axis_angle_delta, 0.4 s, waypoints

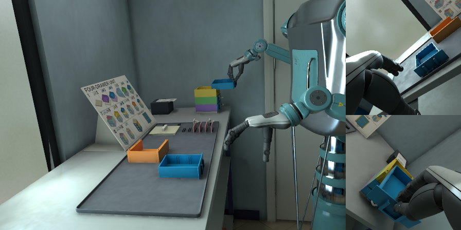R 263 -572 978, 14 -17 -97, 93 -31 19, 0, tips 16 41 124, 21 52 126, 6 53 125. L 388 243 883, 42 0 -91, -91 0 -42, 96, tips 15 12 123, 21 -106 124, 4 -106 125. Base. Camera 549 985 1184, 4 -97 -23, -100 -2 -9

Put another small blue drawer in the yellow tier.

right position: 0.2 0.0 -1.3; rotation: 0.89 -0.45 0.01 4.8; thumb: 1.0 3.6 -2.1; index: -0.3 -3.0 -1.7; middle: -0.1 -1.4 -0.8
left position: 0.0 0.0 0.0
base: 0.0 0.0 0.0
